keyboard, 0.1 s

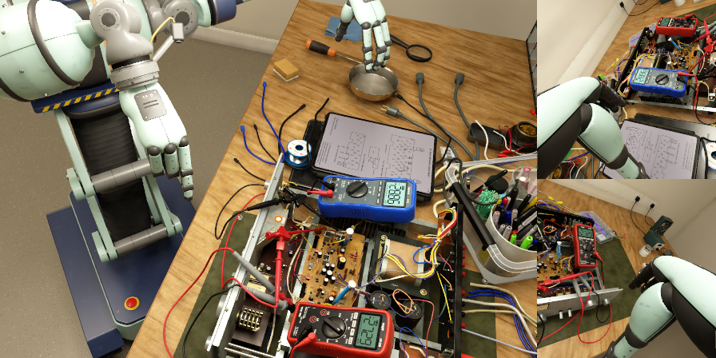R -119 544 489, 0 100 -1, 50 -1 -87, 70, tips 15 -12 123, 15 102 125, 6 43 75, -10 40 67. L 209 569 859, 1 100 0, -48 0 88, 96, tips 15 12 123, 21 -106 124, 4 -106 125, -13 -107 122. Camera 879, 4 75 66, 100 -5 0

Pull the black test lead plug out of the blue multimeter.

R> d6 f4 w3 k2 q3 x14 thumb 0 3 0 index 0 -3 0 L> f6 s11 e3 l1
